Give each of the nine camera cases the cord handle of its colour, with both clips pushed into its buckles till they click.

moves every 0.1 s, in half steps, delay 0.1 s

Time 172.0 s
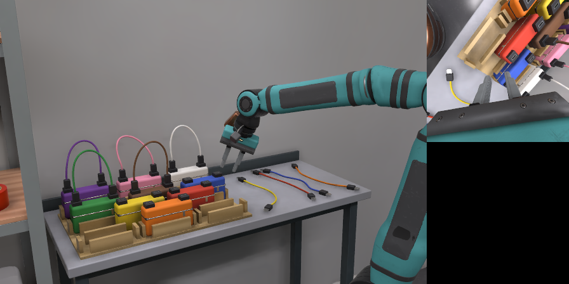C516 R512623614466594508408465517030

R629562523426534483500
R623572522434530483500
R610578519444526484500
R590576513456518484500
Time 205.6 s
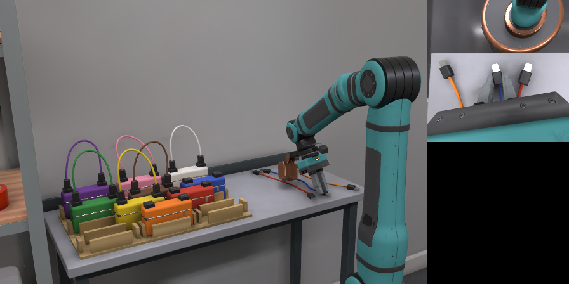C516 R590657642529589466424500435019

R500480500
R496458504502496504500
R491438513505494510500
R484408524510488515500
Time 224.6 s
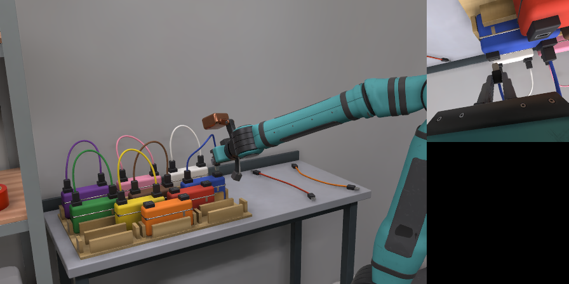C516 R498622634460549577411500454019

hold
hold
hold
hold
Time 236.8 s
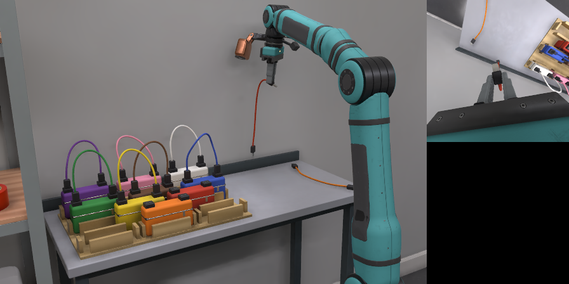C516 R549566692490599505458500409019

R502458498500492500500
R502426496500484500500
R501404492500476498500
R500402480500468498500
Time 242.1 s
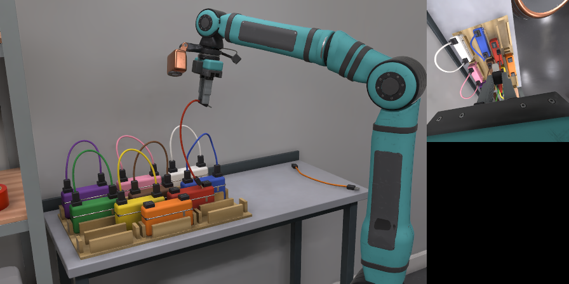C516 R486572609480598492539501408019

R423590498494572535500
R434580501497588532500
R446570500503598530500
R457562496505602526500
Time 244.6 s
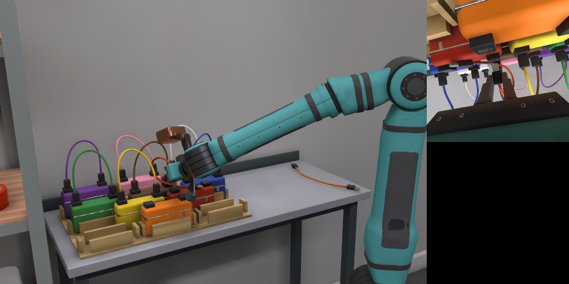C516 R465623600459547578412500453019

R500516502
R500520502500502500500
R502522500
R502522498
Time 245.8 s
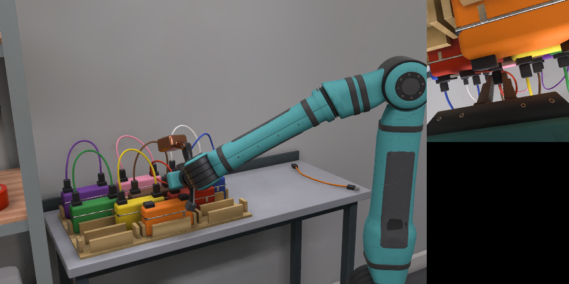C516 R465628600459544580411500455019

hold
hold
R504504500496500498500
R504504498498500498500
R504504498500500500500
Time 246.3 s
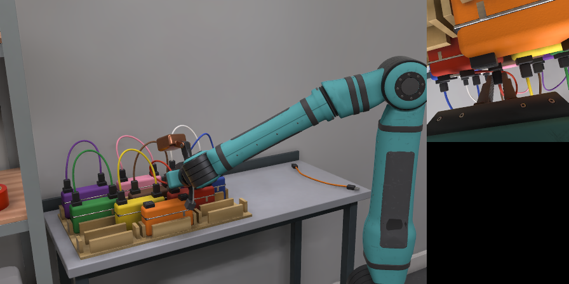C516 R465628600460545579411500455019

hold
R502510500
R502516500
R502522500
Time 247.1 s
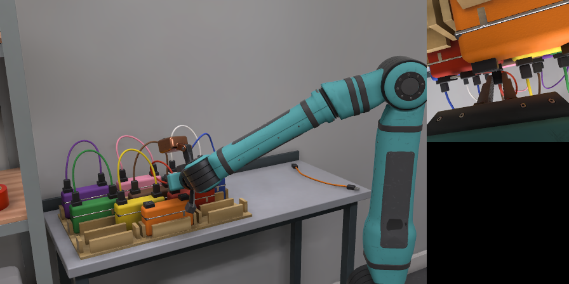C516 R465628599459542581411499455019

R502502502
R502500502
hold
hold
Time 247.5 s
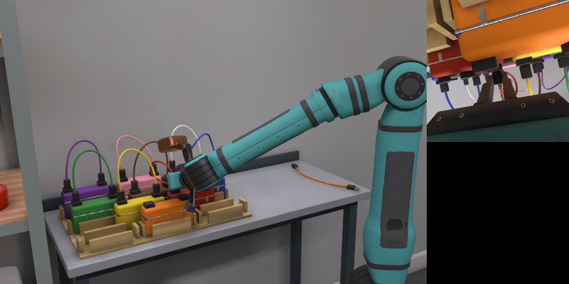C516 R465628599459544580411500455019

hold
R502496500500500500500
hold
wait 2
R504498500500500500511
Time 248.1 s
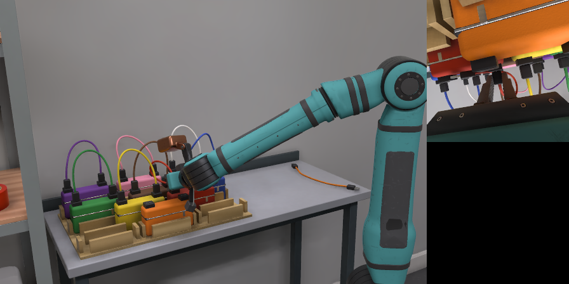C516 R465628600459544580411500455019

hold
hold
hold
R502496498
R503494494498500500500
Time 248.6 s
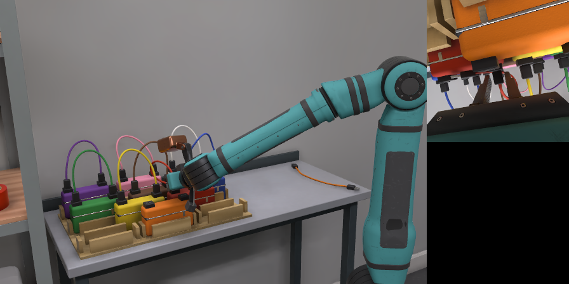C516 R465628599459544580411500455030

R507490489498500498500
R512480481495498494500
R517466474493496491500
R523454471488490479500
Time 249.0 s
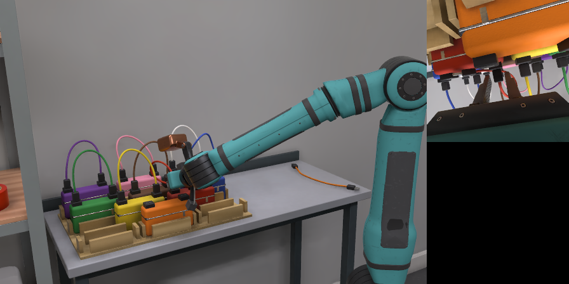C516 R466626597460546579411501454030

R527450473481484468500
R529452485473476454500
R528460495466470445500
R523470508462464440500
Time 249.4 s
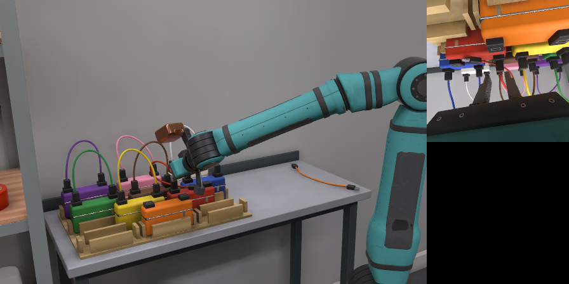C516 R470619594464563569418513445030

R520482516459458438500
R518494522455452438500
R519504526452446439500
R519512530445440437500
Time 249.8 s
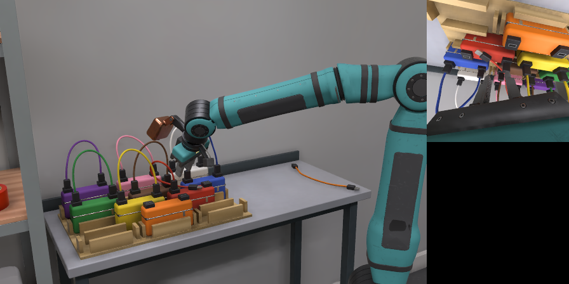C516 R473618598477587544440523423030

R519518532444436439500
R520520534444438447500
R519520530449444457500
R517520524458456466500
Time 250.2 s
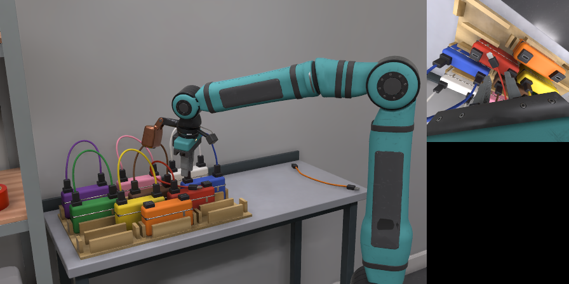C516 R476621603496599512474511404030

R514516517469468475500
R509510509480480486500
hold
hold
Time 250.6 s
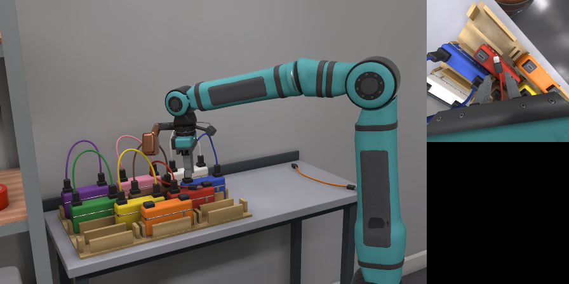C516 R477623605506600498489499401030

hold
hold
R504504500501502488497
R506512497500502476500
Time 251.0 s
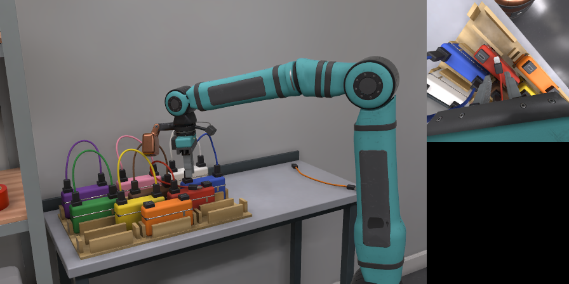C516 R477624605507600498489499401027

R508526495498504458500
R509536493495504448500
R509540493495504446500
R508538495495502454500
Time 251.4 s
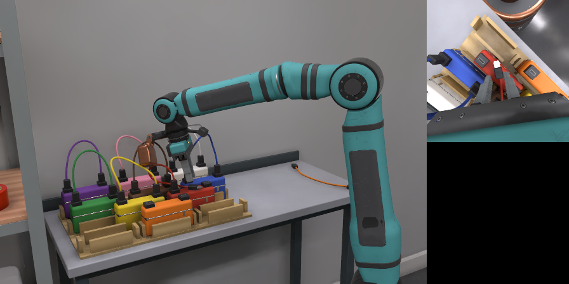C516 R478629604530595496487500401027

R506530497497502466500
R504522498498500478500
R504512500
R504506500499500494500
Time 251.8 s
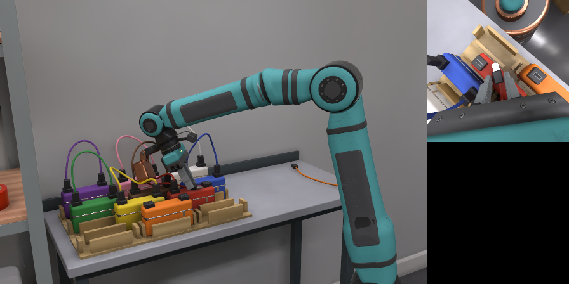C516 R479633604544589494487500401027

hold
hold
hold
hold
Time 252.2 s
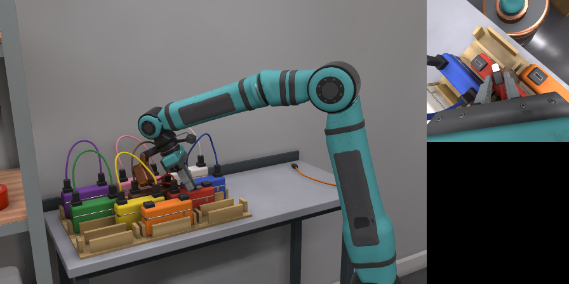C516 R479634604545589494487500401027

hold
hold
hold
hold
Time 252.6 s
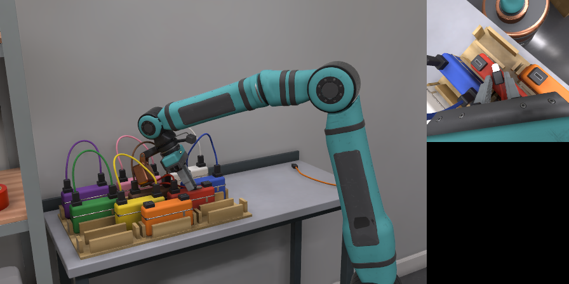C516 R479634604545589494487500401027

hold
R502496500500500500473
hold
hold
R502498500
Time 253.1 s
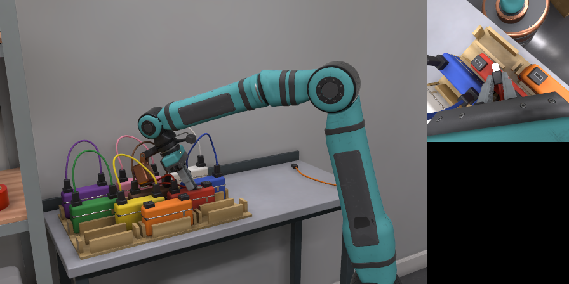C516 R479634604545589494487500401019

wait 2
R502494500502500502500
R504486500504500504500
R506476501511500509500
R509466505522500516500
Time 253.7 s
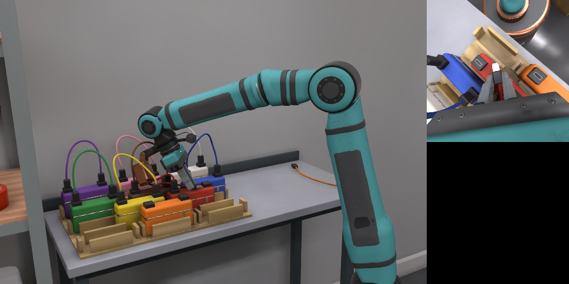C516 R479632604544590496487502401019

R513456507537500528500
R515448509550502541500
R519446512562506556500
R522450514569514569500
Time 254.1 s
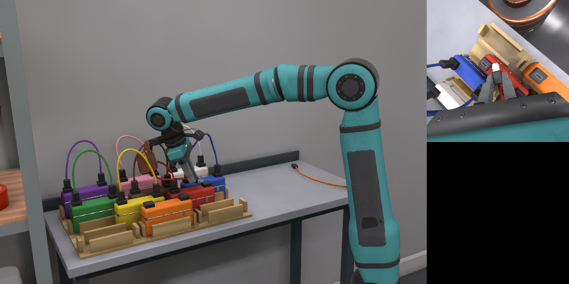C516 R480626605527595517483522404019

R524458516570526579500
R526466515567534590500
R524472516558542595500
R524480514546544596500
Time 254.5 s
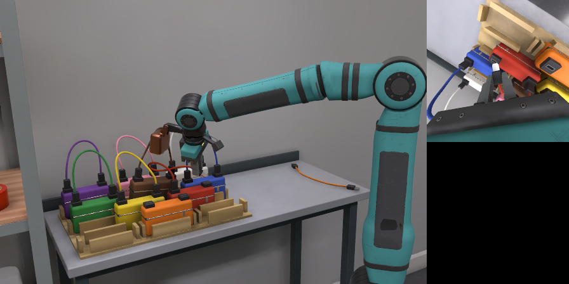C516 R484620608493587550454541422019

R521486512538544595500
R519496510531542589500
R519502508527538584500
R517508506524532574500
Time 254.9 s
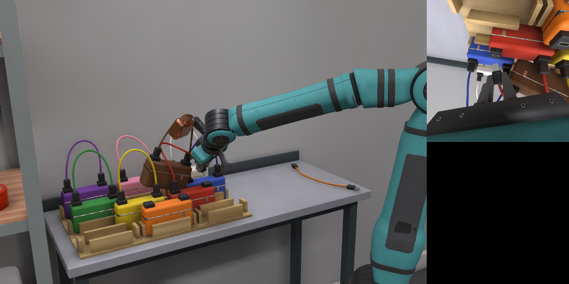C516 R487619611470566569421524443019

R515510505521526564500
R512512503515518551500
R508512501510512535500
R506510501504506522500
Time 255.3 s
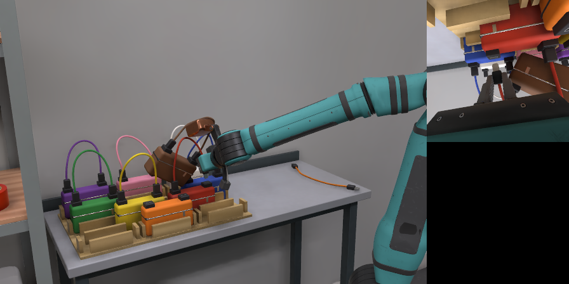C516 R489622611462549578411504455019

hold
hold
hold
hold
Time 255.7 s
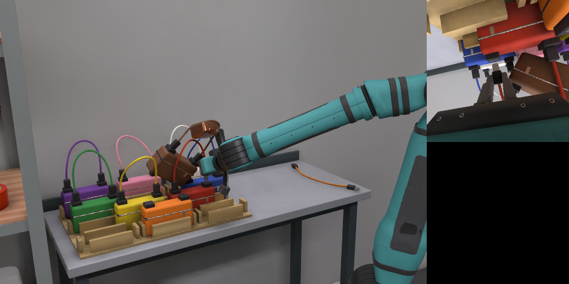C516 R489623612461547579410500456019

R502502500
R502508500498502500500
R502514500496502500500
R502518500
R502520500
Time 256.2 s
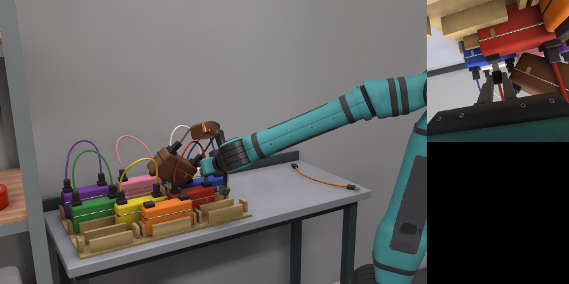C516 R489624612461548579410500456019

R502522498
R502526498
R502534500
R502534500
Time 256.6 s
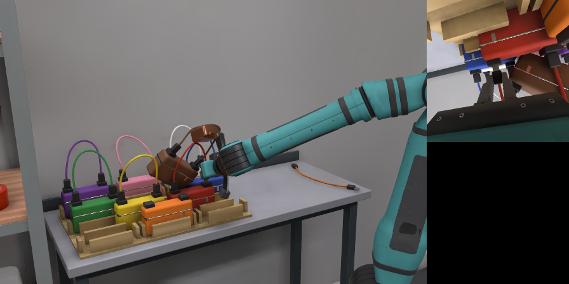C516 R489627611461547579410499456019

hold
R502508500
R502500500
hold
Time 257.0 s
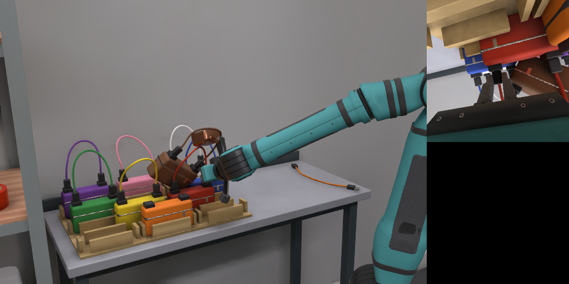C516 R489628611461546580410499456019

R502498500
hold
hold
hold
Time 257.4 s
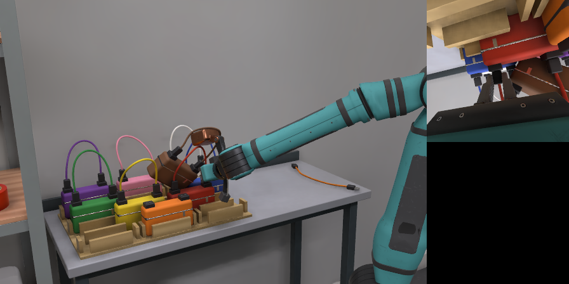C516 R489628611461547579410500456019

hold
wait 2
R502500500500500500510
hold
hold
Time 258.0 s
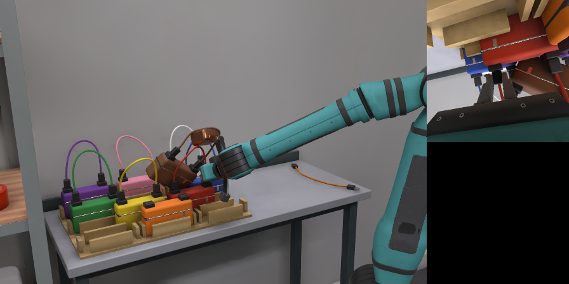C516 R489629611461548579410500456029

hold
hold
hold
R502496498498500500500
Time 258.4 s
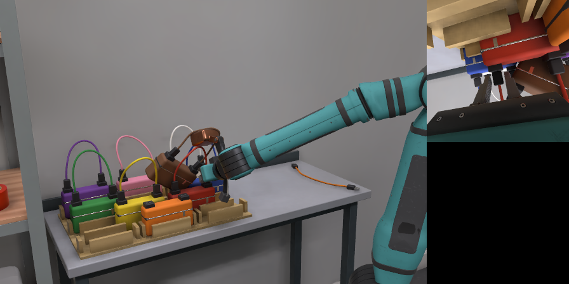C516 R489629612462548579410500456029

R504498496498498498500
R507498491496496496500
R511498487493492495500
R512498483489490491500
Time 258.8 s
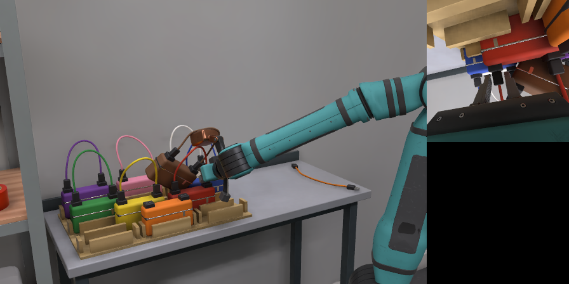C516 R490629611462550578411501455029

R516500478487490489500
R516500476486490485500
R514498476486490483500
R508494479488490483500
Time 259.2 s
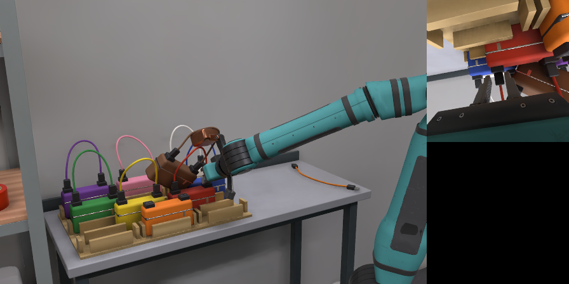C516 R492629608461557572413504450029

R504490483488492481500
R501486486490496481500
R497484488492498479500
R495482488492500477500
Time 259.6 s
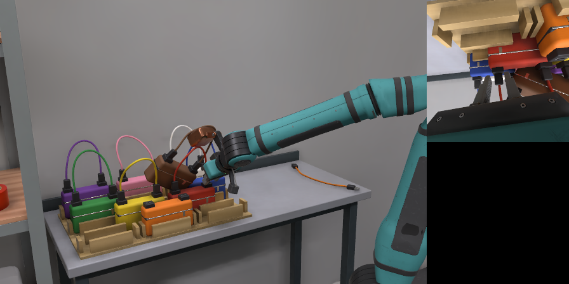C516 R492628606465565567416510447029

R493482491492500477500
R493482491492500477500
R491482491492500477500
R489482491492500477500
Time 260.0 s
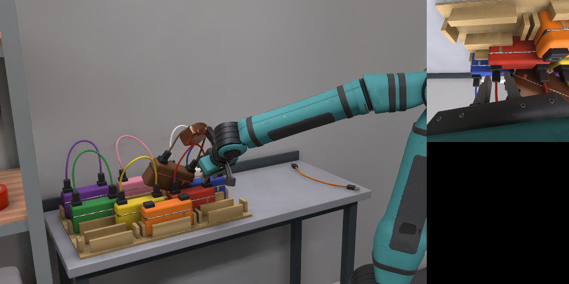C516 R491626604474572564418519446029

R489482493494500479500
R487482493494502479500
R487482493494502479500
R487482493492502479500
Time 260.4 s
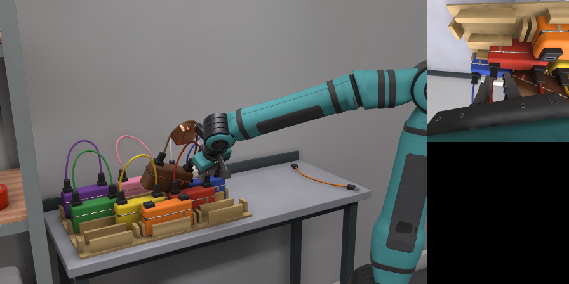C516 R489623603484577561421527445029

R489484493492500481500
R491486495494500484500
R494488497497500488500
R496490496497500492500
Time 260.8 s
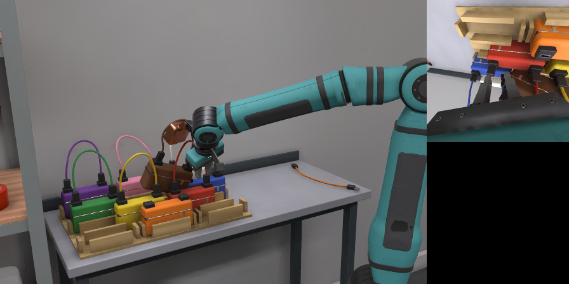C516 R487621602492581558424533444029

hold
hold
hold
hold
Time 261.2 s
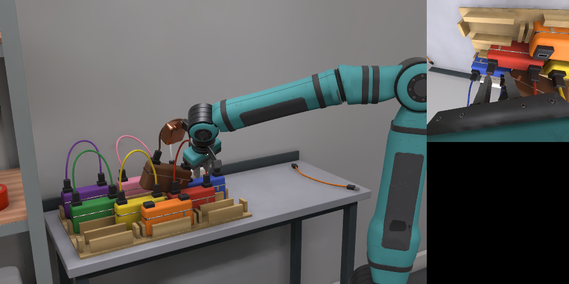C516 R486621602494582557425534444029

hold
hold
hold
hold
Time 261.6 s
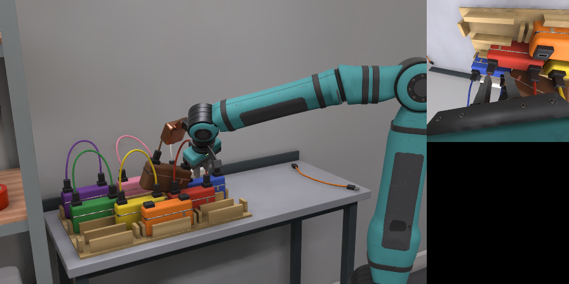C516 R486621602494582557425534444029

hold
hold
R505496493
R511494487
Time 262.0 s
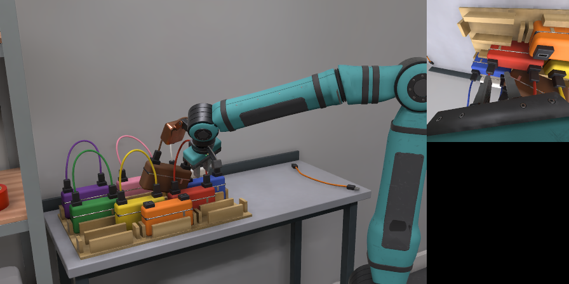C516 R486621602494582558425534444029

R518490476
R523484468
R526470463498494498500
R528454461494488497500
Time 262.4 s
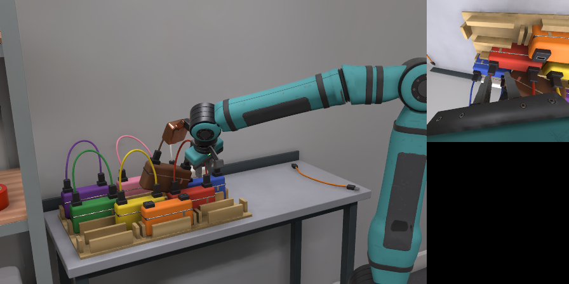C516 R489619598494582558425534444029

R527434465489482493500
R521416474485476491500
R513400487481466488500
R508386497477458488500
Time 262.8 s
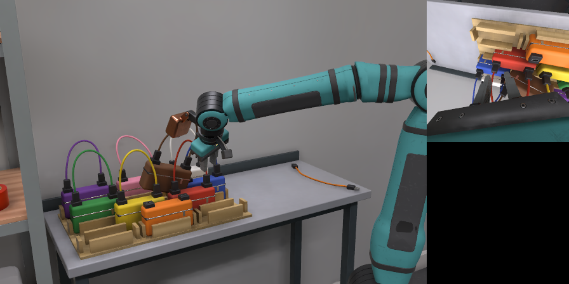C516 R492609593492585552432533435029

R501382506474450487500
R495384513473442489500
R488392521473436489500
R483400528473432491500
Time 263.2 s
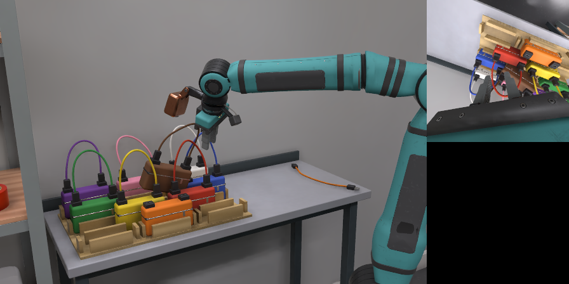C516 R492592594486592537455527415029

R477408532473428493500
R474416537473424495500
R470428543476424496500
R467440548478426498500
